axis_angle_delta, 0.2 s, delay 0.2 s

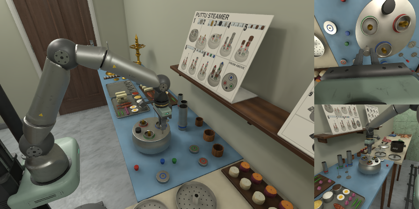R 563 -48 992, 0 0 -100, 0 100 0, 21. Base. Camera 320 -647 1510, 30 80 -52, 93 -37 -4

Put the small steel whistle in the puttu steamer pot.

position: -0.1 0.0 -1.7; rotation: -0.66 0.75 0.04 0.4; gripper: 0.0
base: 0.0 0.0 0.0
